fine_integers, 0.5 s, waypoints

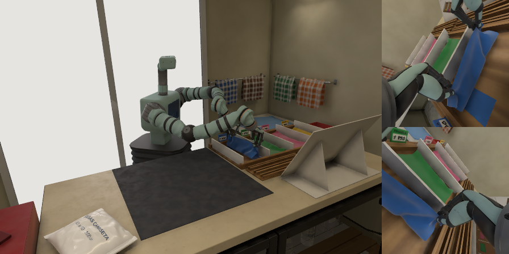R 648 -241 73, -2 -3 -100, 71 70 -4, 0, tips 12 29 105, 18 39 104, 3 36 104. L 509 -126 73, -7 -3 -100, -92 -39 7, 0, tips 13 -28 104, 18 -38 104, 3 -36 105. Base. Camera 753 -1522 589, -32 90 -31, 94 32 -5
64832,-24133,7271,-12072,-28909,551,0,1219,2863,10484,1780,3870,10434,343,3641,10398,50939,-12584,7257,25700,-17000,-622,0,1311,-2784,10407,1825,-3790,10407,275,-3608,10468,0,0,0

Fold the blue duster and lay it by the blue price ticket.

63599,-25354,5823,-11985,-28711,1133,60,1489,4934,9655,1566,2658,9862,432,3190,10128,49876,-13675,5772,25623,-16620,-924,5,1478,-4651,9742,1532,-2599,9830,457,-3161,10166,4,13,1
